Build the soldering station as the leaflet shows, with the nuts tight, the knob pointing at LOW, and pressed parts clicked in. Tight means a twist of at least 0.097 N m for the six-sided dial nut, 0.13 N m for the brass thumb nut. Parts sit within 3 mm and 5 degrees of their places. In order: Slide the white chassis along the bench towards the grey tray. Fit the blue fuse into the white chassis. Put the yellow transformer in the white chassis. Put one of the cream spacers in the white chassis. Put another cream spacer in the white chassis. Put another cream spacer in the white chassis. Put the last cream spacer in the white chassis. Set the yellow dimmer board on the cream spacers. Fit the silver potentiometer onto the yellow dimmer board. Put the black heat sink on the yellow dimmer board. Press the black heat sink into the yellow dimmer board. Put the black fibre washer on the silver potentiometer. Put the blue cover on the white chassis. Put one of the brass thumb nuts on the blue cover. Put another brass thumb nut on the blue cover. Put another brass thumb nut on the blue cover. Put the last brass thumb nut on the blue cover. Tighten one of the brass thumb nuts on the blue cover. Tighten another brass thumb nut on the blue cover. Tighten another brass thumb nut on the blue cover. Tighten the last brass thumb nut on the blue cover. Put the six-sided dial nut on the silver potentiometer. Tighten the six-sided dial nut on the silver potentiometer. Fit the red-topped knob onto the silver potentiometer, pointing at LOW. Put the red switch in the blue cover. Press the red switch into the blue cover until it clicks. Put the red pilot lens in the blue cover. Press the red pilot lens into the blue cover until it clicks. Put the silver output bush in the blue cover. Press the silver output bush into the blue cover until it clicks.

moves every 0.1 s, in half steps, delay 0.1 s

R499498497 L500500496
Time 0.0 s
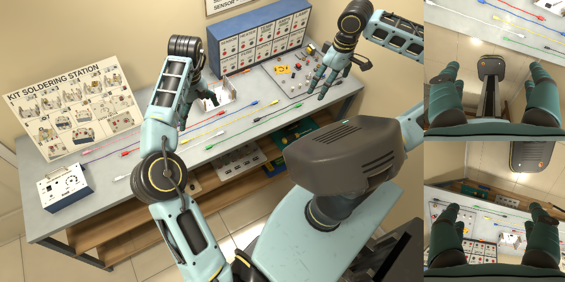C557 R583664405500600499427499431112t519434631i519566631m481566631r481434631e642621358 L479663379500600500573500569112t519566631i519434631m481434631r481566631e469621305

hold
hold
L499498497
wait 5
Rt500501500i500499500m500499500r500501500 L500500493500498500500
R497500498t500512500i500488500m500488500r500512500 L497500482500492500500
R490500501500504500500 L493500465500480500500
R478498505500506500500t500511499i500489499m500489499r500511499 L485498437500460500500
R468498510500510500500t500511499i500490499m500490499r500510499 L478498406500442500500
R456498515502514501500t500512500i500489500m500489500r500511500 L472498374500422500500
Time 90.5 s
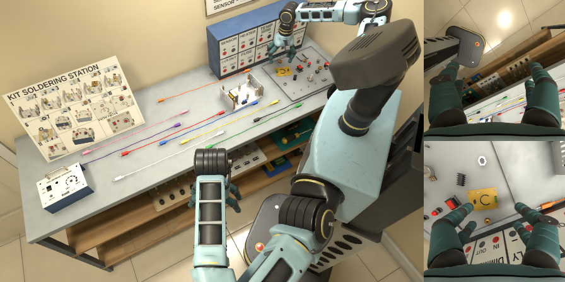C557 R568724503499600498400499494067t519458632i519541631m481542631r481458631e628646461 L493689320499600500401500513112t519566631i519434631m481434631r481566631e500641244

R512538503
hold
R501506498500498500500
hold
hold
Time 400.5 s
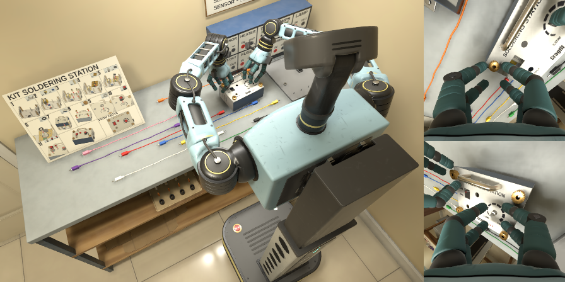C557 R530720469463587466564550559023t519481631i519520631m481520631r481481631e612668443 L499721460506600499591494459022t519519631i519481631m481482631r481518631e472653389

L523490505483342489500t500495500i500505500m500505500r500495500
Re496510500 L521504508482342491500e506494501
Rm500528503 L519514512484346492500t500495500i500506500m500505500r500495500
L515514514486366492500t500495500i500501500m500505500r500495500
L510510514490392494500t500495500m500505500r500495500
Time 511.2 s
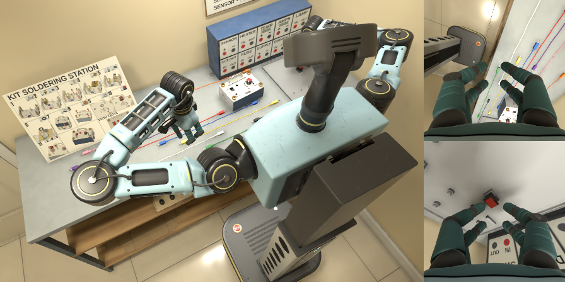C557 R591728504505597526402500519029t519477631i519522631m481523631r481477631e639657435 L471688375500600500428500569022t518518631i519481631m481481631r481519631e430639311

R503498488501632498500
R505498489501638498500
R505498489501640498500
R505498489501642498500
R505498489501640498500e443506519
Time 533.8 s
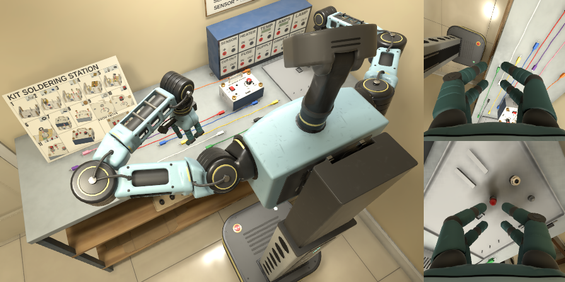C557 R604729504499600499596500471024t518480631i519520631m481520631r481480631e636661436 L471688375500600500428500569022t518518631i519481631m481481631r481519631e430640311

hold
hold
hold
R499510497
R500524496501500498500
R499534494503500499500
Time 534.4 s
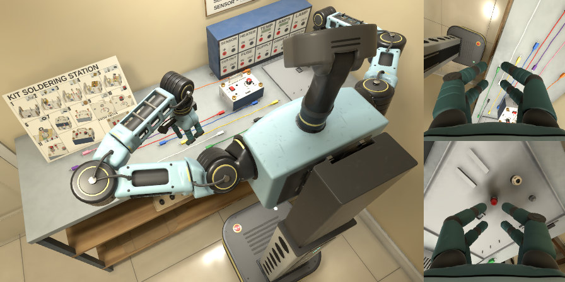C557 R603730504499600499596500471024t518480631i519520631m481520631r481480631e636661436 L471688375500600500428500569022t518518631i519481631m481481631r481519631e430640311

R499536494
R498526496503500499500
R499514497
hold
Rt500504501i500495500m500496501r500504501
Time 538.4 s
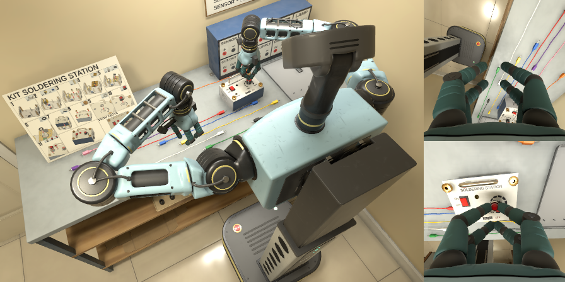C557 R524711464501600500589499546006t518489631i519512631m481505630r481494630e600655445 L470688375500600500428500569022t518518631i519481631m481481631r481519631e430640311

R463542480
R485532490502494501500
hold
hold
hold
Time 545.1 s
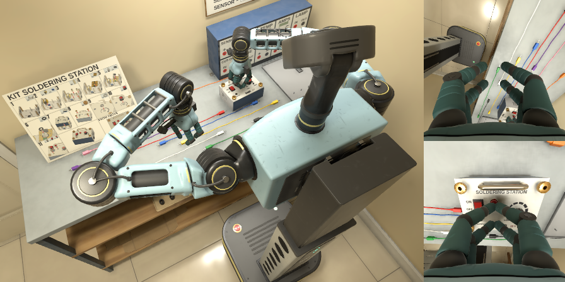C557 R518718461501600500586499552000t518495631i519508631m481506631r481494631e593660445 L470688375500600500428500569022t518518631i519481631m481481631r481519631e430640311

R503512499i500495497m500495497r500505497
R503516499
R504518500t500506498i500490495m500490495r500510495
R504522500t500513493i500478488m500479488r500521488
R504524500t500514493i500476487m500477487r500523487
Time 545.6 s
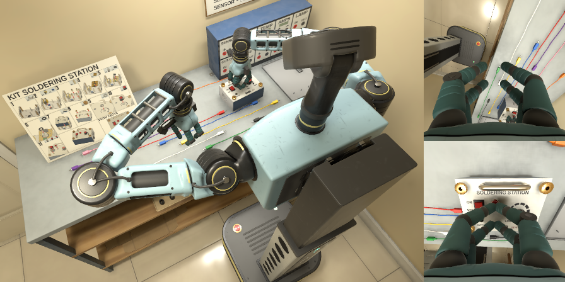C557 R517719461499600500585500552000t518496630i519508631m481506631r481494631e593660444 L470688375500600500428500569022t518518631i519481631m481481631r481519631e430640311

R506528501t500515492i500476486m500476486r500524486
R506532501t500516492i500474485m500475485r500525485
R506536501i500473484m500474484r500526484
R506540501t500517491i500472483m500473483r500527483
R502502504498500499500i500471482m500472482r500528482
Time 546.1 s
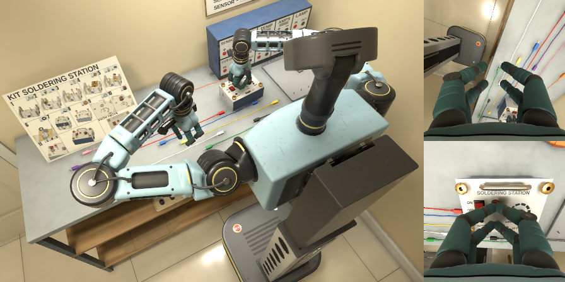C557 R517720461498600502586501552000t518497629i519508630m481505630r481495631e593661444 L471688374500600500428500569022t518518631i519481631m481481631r481519631e430640311

R503502502497500498500t500518490i500470481m500471481r500529481
Ri500469480m500470480r500530480
R503502502i500469481
hold
Rt501519490
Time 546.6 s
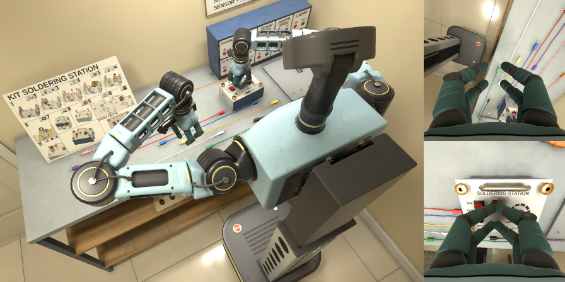C557 R517719461498600501586501552000t518497629i519507630m481505630r481495631e593661444 L470688375500600500428500569022t518518631i519481631m481481631r481519631e430640311

R503500499500500500500
Ri500470480
R503500499
L503500499
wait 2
Rt500518489m500471480r500529480
Rt500517489i500471480m500472480r500528480
Rt500516489
Rt500512491i500476484m500477484r500523484
Rt500501497i500490493m500492493r500508493
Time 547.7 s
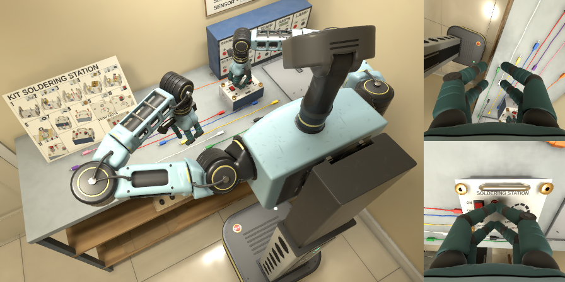C557 R517719461499600501586501552000t519497629i519507631m481505630r481495630e593661445 L470688375500600500428500569022t518518631i519481631m481481631r481519631e430640311

R501498498t500488501i500507500m500508500r500491500
Rt500485502i500513501m500514501r500486501
Rt500488502i500512502
Rt500495501i500507501m500507501r500493501
R503492499498500499500
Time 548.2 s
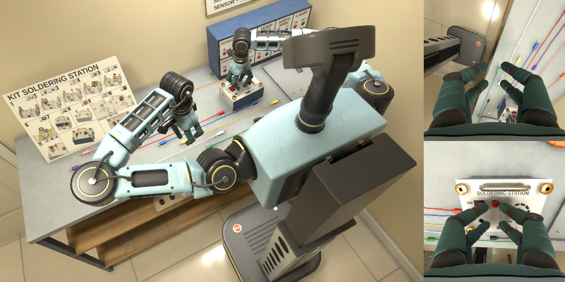C557 R517719461499600501586501552018t519482631i519517631m481517631r481483631e593661444 L470688375500600500428500569022t518518631i519481631m481481631r481519631e430640311

R506480499498500496500t500501500i500499500m500499500r500501500
R511468502t500502500
R517458506498494499500t500499500i500501500m500501500r500499500
R533462516497486498500t500496500i500504500m500504500r500496500
R552472526497478498500
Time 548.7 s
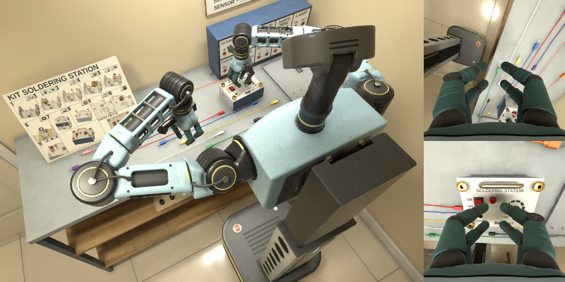C557 R519714462500600500585500553019t519482631i519517631m481518631r481482631e593659445 L470688375500600500428500569022t518518631i519481631m481481631r481519631e430640311

R574486539495468497500t500498500m500502500r500498500
R594494549494458494500i500501500
R613498561494448491500t500501500i500499500r500501500
R629500569492440490500i500499500e567490499
R644500575491434488500
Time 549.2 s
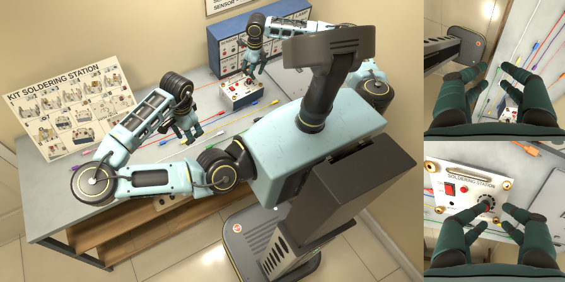C557 R535712471504600497568500573024t519480631i519520631m481520631r481480631e603658445 L471688375500600500428500569022t518518631i519481631m481481631r481519631e430640311

R654498582492430486500
R662498584495426485500
R667498587495424485500
R670500590496422483500e561486486
R670500590499420483500
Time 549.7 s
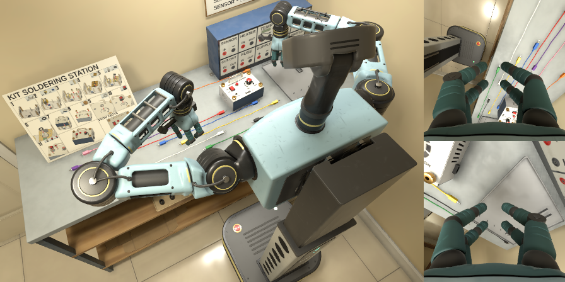C557 R566712488514599496526500597023t519480631i519520631m481520631r481480631e618656443 L471688375500600500428500569022t518518631i519481631m481481631r481519631e430640311

R667500587502422482500
R663498583502424482500
R653498579503428483500
R643498573505434484500
R629506566506440487500
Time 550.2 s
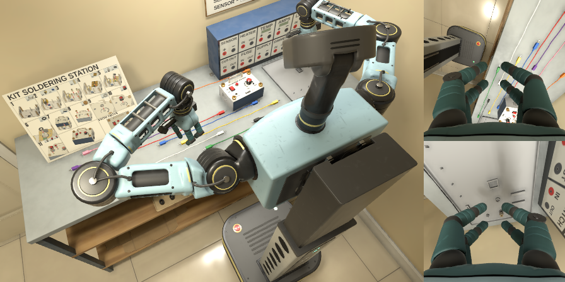C557 R598712505524597507474500597023t519480631i519520631m481520631r481481631e630655440 L471688375500600500428500569022t518518631i519481631m481481631r481519631e430640311

R615520557507448488500
R593542548506456490500
R571566537505466492500e509516494
R548576525503476495500
R527572514
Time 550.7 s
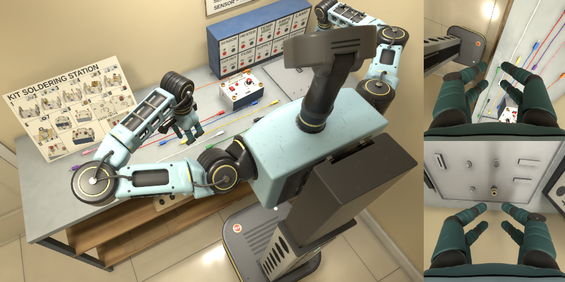C557 R618719516526595517445500584023t519480631i519520631m481520631r481481631e635657437 L471688375500600500428500569022t518518631i519481631m481481631r481519631e430640311

R513554506
hold
R501512498503498499500
hold
hold
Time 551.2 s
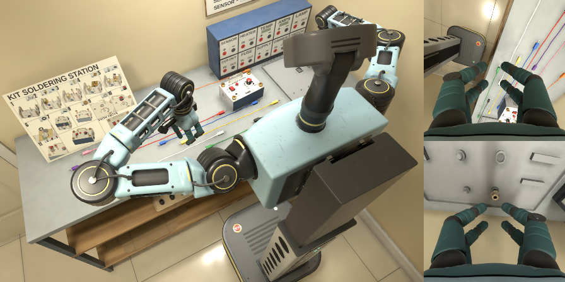C557 R621728517526595519442500581023t519480631i519520631m481520631r481481631e635659437 L471688375500600500428500569022t518518631i519481631m481481631r481519631e430640311

hold
hold
hold
R499498497
R498498496
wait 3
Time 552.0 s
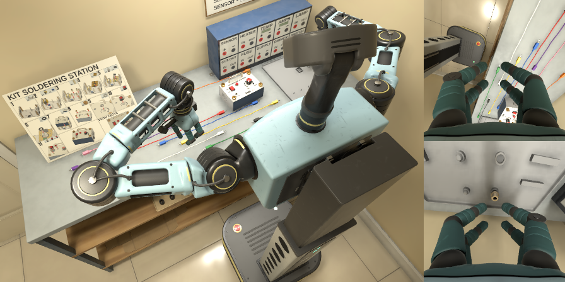C557 R620728517526595520441499581023t519480631i519520631m481520631r481481631e635659437 L471688375500600500428500569022t518518631i519481631m481481631r481519631e430640311

R498510499
R498522499499502502500
R497532498
R496534500496500502500
R497526498
hold
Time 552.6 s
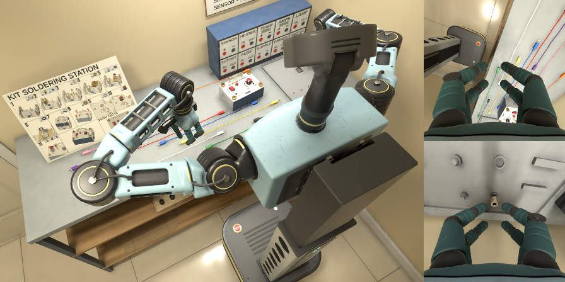C557 R620732517526595519442500581023t519480631i519520631m481520631r481481631e633661437 L471688375500600500428500569022t518518631i519481631m481481631r481519631e430640311

hold
Rt500504500i500495500m500496500r500504500
R499500497
Rt500504500m500496500r500504500
Rt500504500i500495500m500496500r500504500
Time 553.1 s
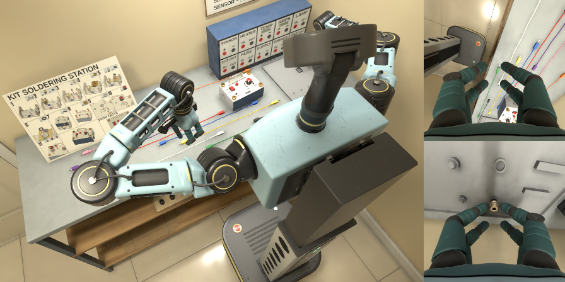C557 R620734517525595518442500581017t519483631i519517631m481518631r481483631e633662438 L471688375500600500428500569022t518518631i519481631m481481631r481519631e430640311

Rt500504500i500495500m500496500r500504500
Rt500504500m500496500r500504500
Rt500499500i500501500m500496500r500504500
Ri500501500m500496500r500504500
Rm500496501r500504501
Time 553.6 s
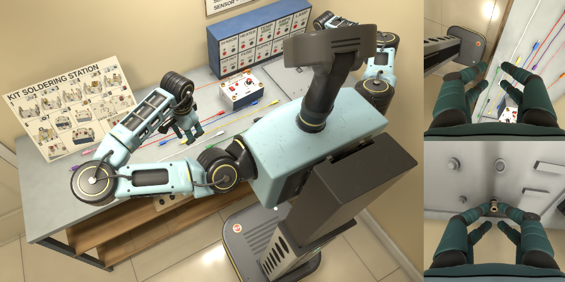C557 R620734517525595518442500581010t519487631i519513631m481513631r481488631e632662438 L471688375500600500428500569022t518518631i519481631m481481631r481519631e430640311

Rm500496500r500504500
Rm500495500r500505500
Ri500498499m500499499r500501499
Rt500505498i500491496m500493496r500508496
Rt500510496i500484493m500486492r500514492
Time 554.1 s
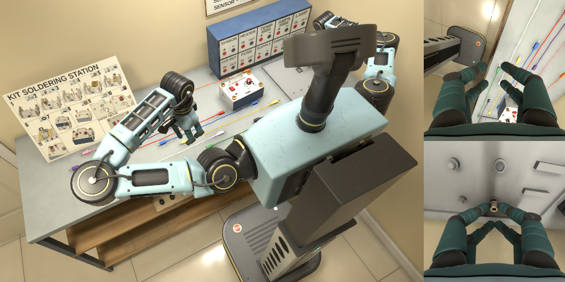C557 R620734517525595518442500581012t519485631i519514631m481508631r481493631e632662438 L471688375500600500428500569022t518518631i519481631m481481631r481519631e430640311

Rt500508497i500488495m500489495r500511495
Rt500508497i500488496m500489495r500512495
Rt500508497i500488495m500487494r500513494
Rt500509496i500486494m500486493r500514493
Rt500510496i500485493m500485492r500515492
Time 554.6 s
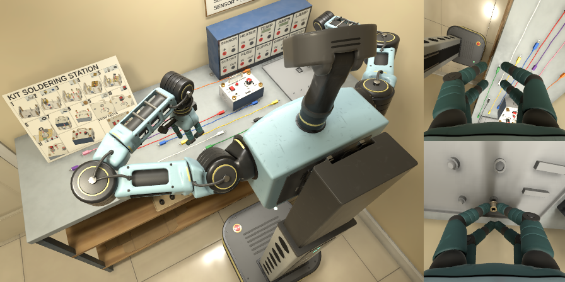C557 R620734517525595518442500581007t519487630i519511630m481506630r481495630e632662438 L471688375500600500428500569022t518518631i519481631m481481631r481519631e430640311

Ri500484492m500484492r500516491
Rt500511496i500483492m500483491r500517491
R499494497
R499480497
R501458498
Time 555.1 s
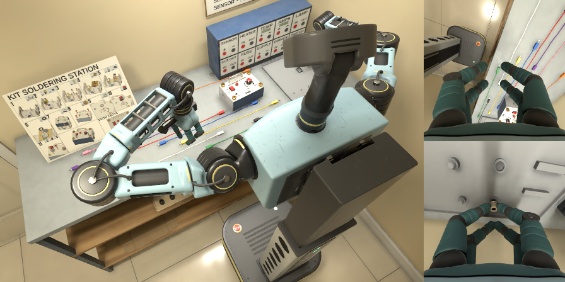C557 R620734517525595518442500581006t519488630i519510630m481506630r481495630e632662438 L471688375500600500428500569022t518518631i519481631m481481631r481519631e430640311

R501426498
R498400496
R487388490500498500500
R475388484500492500500
R454412471500486500500e514468492 Le500498500
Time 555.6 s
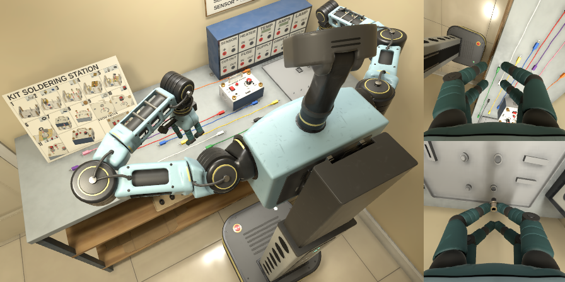C557 R619720517525595518441500581006t519488630i519510630m481506630r481495630e635658437 L471688375500600500428500569022t518518631i519481631m481481631r481519631e430640311

R435440460500480500500e512476491
R413468446500472500500e511484493
R395484437500466500500
R378494427500462500500
R365498418500458500500
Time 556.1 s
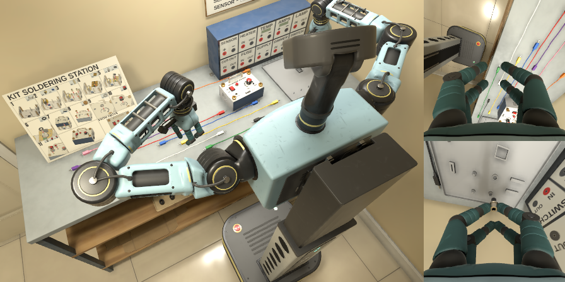C557 R606709509522595522430500572006t519488630i519510630m481506630r481495630e639653435 L471688375500600500428500569022t518518631i519481631m481481631r481519631e430640311

R353500411500452500500
R344500406498450499500e464498520
R335500402497448501500e451494526
R331500400497446501500e436492531
R330502399499446502500
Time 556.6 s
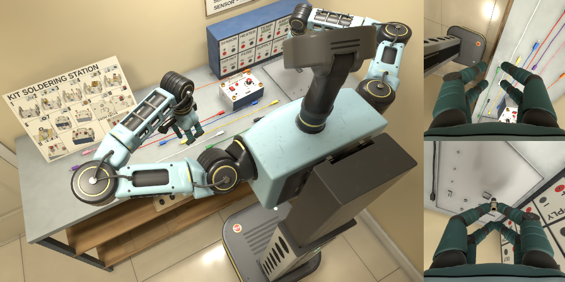C557 R577708493515595528411500547006t519488630i519510630m481506630r481495630e634653437 L471688375500600500428500569022t518518631i519481631m481481631r481519631e430640311

R333502398499446502500
R336500400499446502500
R341500403499448502500
R350500409499452502500e396500520
R361502416499454502500e396494513
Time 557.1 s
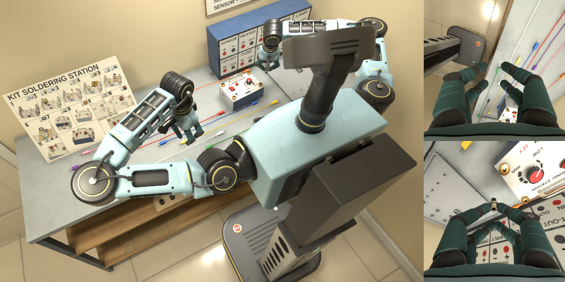C557 R544708474504595532401500512006t519488630i519510630m481506630r481495630e617653444 L471688375500600500428500569022t518518631i519481631m481481631r481519631e430640311

R376500423499460502500
R391504432499464502500
R412514445499470502500
R432528458499476502500
R456538473499484502500
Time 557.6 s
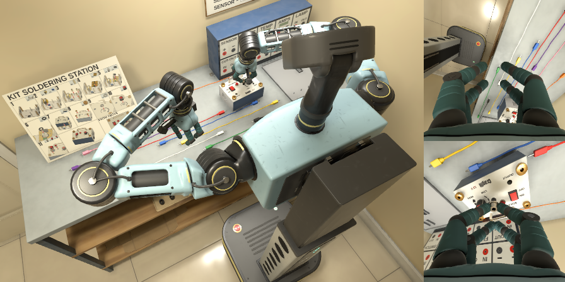C557 R519709460496595531401501485006t519488630i519510630m481506630r481495630e598652445 L470688375500600500428500569022t518518631i519481631m481481631r481519631e430640311

R476542482
R489530491
hold
R501506498
hold
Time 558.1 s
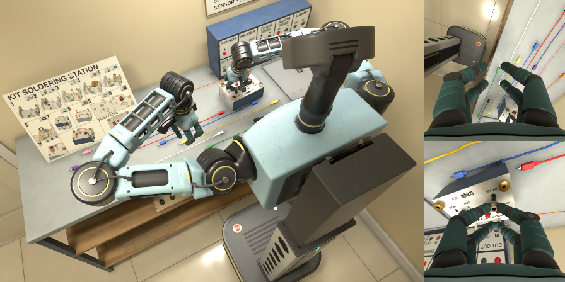C557 R513715456493595530402500478006t519488630i519510630m481506630r481495630e593656445 L470688375500600500428500569022t518518631i519481631m481481631r481519631e430640311

hold
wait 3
R504500500
hold
hold
hold
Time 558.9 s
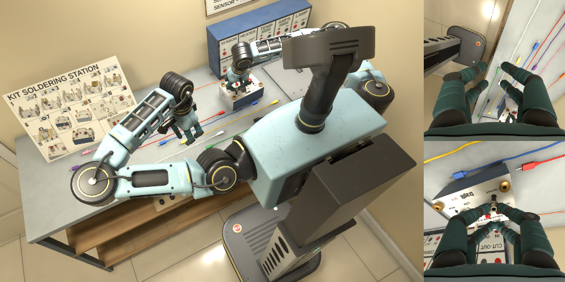C557 R513716456493595530402500478006t519488630i519510630m481506630r481495630e593656445 L470688375500600500428500569022t518518631i519481631m481481631r481519631e430640311

hold
R503500499497500501500
R503506499494500499500
R503510499491500499500
R501510498
R501510498
R501512498
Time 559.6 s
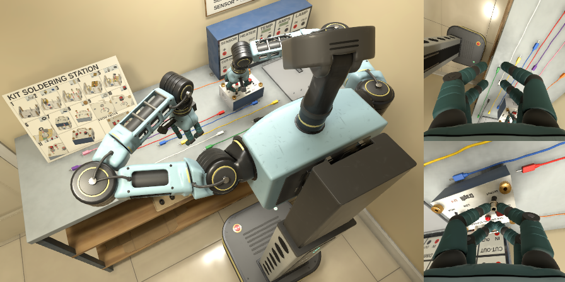C557 R513717456494596527402500478006t519488630i519510630m481506630r481495630e593657445 L470688375500600500428500569022t518518631i519481631m481481631r481519631e430640311

R504514498
R503514499
R503514499
R503514499
R503512499
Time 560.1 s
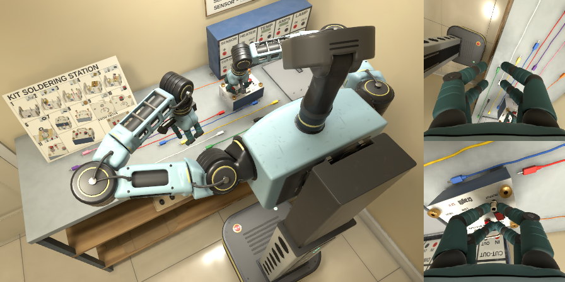C557 R513720456494596526402499478006t518488630i519510630m481506630r481495630e593658445 L470688375500600500428500569022t518518631i519481631m481481631r481519631e430640311

hold
R503498499
hold
hold
hold
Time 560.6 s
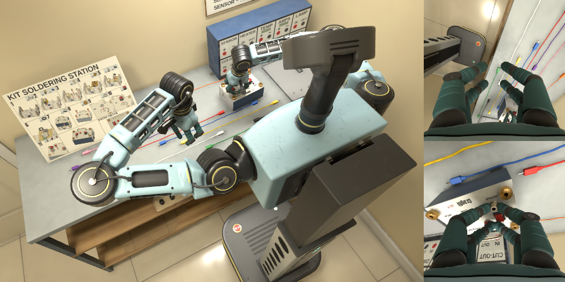C557 R513721456494596526402499478006t518488630i519510630m481506630r481495630e593659445 L470688375500600500428500569022t518518631i519481631m481481631r481519631e430640311

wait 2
Rt500508497i500486494m500486494r500513493
Rt500503499i500494498m500495498r500505498
Rt500499500i500501500m500501500r500499500
Rt500497500i500503500m500503500r500497500
Rt500496500i500504500m500504500r500496500
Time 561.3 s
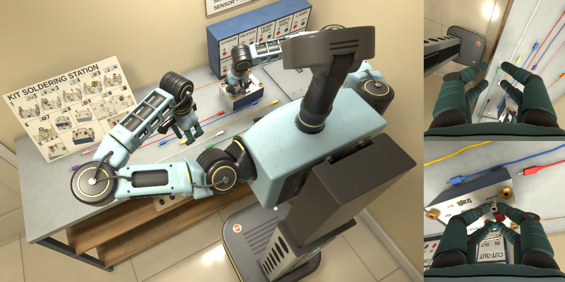C557 R513721456494596526402499478008t518487630i519512631m481507630r481494630e593658445 L470688375500600500428500569022t518518631i519481631m481481631r481519631e430640311

hold
Rt500499500m500505500r500495500
Rt500501500m500505500r500495500
hold
R501490498m500502500
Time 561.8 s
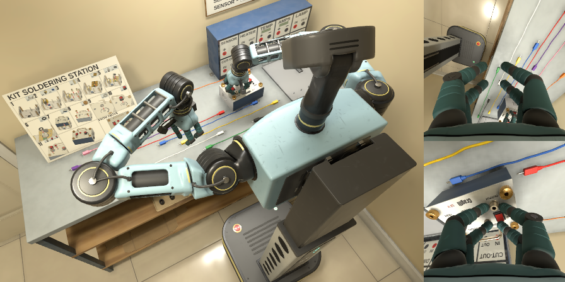C557 R513721456494596526402499478015t518484630i519515631m481513630r481489630e593658445 L470688375500600500428500569022t518518631i519481631m481481631r481519631e430640311

R503482499
R503478499496500500500t500499500i500501500m500501500r500497500
R503482499492500497500m500502500
R502490501483500497500i500501500r500497500
R501496503478500493500t500499501
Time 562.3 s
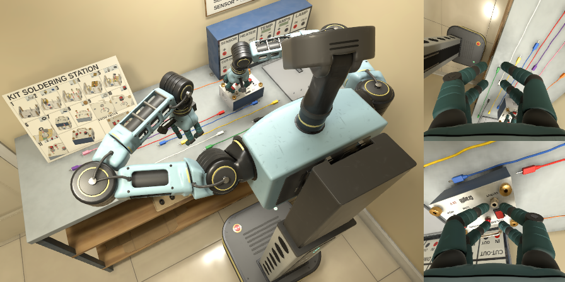C557 R513718456494597524402499478015t518484630i519516631m481515630r481485631e593658445 L471688375500600500428500569022t518518631i519481631m481481631r481519631e430640311

R502498501480500495500m500501501
hold
Ri500501500
hold
R503500499
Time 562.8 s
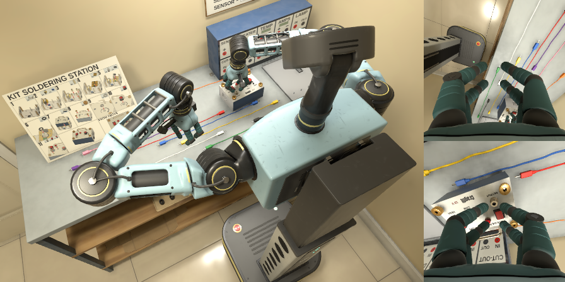C557 R513718456497599514402500478017t518483631i519517631m481517631r481483631e592658444 L470688375500600500428500569022t518518631i519481631m481481631r481519631e430640311

Rt500505500i500496501m500495500r500503501
Rm500494500r500504501
Rt500506500i500495500m500494500
Rt500506500i500494500m500494500r500505500
Rt500505500i500494500m500494500r500506500
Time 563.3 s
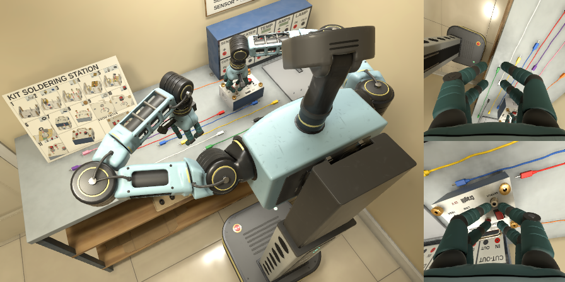C557 R513718457497599514402500478008t518489631i519513631m481512631r481487631e592658444 L470688375500600500428500569022t518518631i519481631m481481631r481519631e430640311

Rt500506500i500494500m500494500r500506500
Ri500494500m500495500r500506500
Rt500502499i500496499m500496499r500504499
Rt500505498i500492497m500493497r500507497
Ri500493497
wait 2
R501500498
R501506498
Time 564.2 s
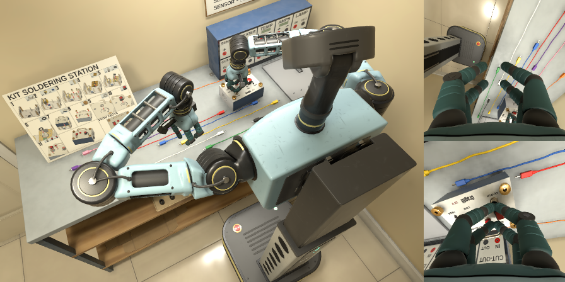C557 R513718457497599514402500478000t518495631i519507632m481506631r481493631e592658444 L470688375500600500428500569022t518518631i519481631m481481631r481519631e430640311

R500510500t500504498i500494497
R502512501
R503514499t500506497i500491496m500490496r500509496
R503518499t500508496i500488494m500488494r500511494
R503522499t500509496i500486494m500487493r500513494
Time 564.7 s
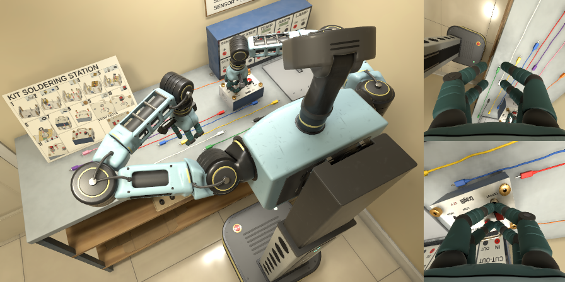C557 R513719456497599514402500478000t518495631i519507631m481505631r481493631e591659444 L471688375500600500428500569022t518518631i519481631m481481631r481519631e430640311

R502526501t500510496i500485493m500486493r500514493
R502530501t500511496i500484493m500485493r500515493
R502532501t501512495i500483492m500484491r500516492
R500536500i500482491m500482490r500517491
R500542500t501513494i500481490r500519490
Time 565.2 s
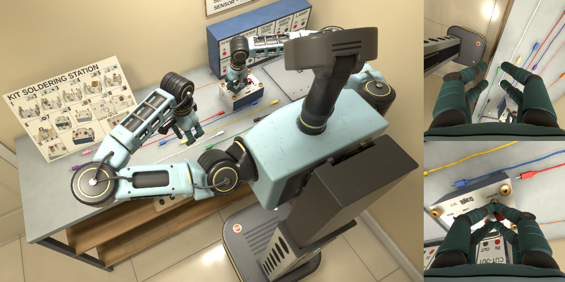C557 R513719456497599513402499478000t518495631i519506631m481505631r481494631e591659444 L471688375500600500428500569022t518518631i519481631m481481631r481519631e430640311

R499502502t501514494i500480490m500480489
Rt501515493i500479489m500479488r500521488
Ri500478488m500478487r500522488
R500502500t500516492i500477487m500477486r500523487
Rt500517491i500476486m500476485r500524486
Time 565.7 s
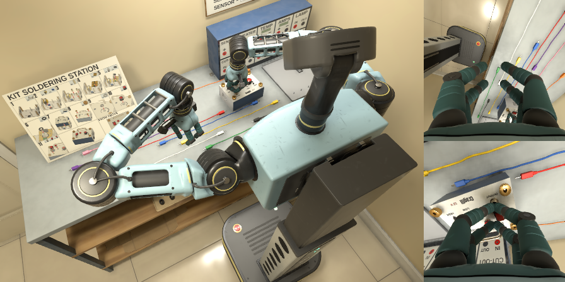C557 R513719457497599512402500478000t519495631i519506631m481504631r481494631e591659444 L471688375500600500428500569022t518518631i519481631m481481631r481519631e430640311

Rt500518491i500475485m500475484r500525485
R501500498500500500500t500519490i500474484m500474483r500526484
Ri500473483m500473482r500527483
Rt500520489i500472482m500472481r500528482
Rt500521488i500471481m500471480r500529481
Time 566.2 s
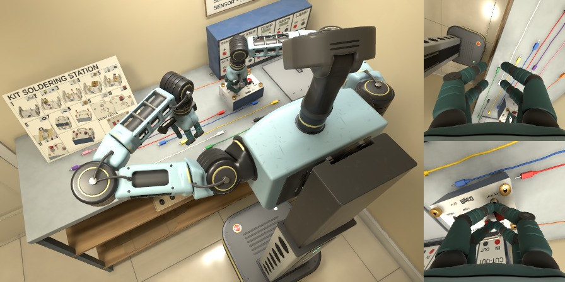C557 R513719457498599513402500478000t519495631i519506631m481504631r481494631e591659444 L471688375500600500428500569022t518518631i519481631m481481631r481519631e430640311

R501498498i500470480m500470479r500530480
hold
Rm500471479r500529480
Rt500520488i500471480m500472479r500528480
Rr500527480
Ri500472480m500473480
Rt500519488m500474480r500526481
Rm500475480r500525481
Rt500518488i500473480m500476481r500524481
Rt500512491i500481486m500483487r500517487
Rt500499497i500497495m500501497r500501497
Rt500489501i500511501m500515502r500487502
Rt500487502i500514502m500517503r500485503
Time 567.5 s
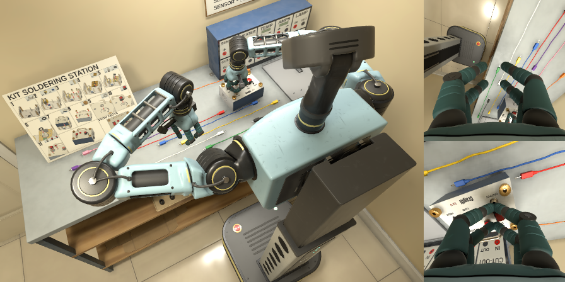C557 R513719457497599513402500478000t519494629i519505629m481505628r481494628e591659444 L470688375500600500428500569022t518518631i519481631m481481631r481519631e430640311

Rt500491502i500511503m500512503r500488503
Rt500497501m500505502r500495502
R503486499i500501501m500500501r500500501
R504470498502500501500t500501500m500498500r500502500
R506440494t500502500i500499500
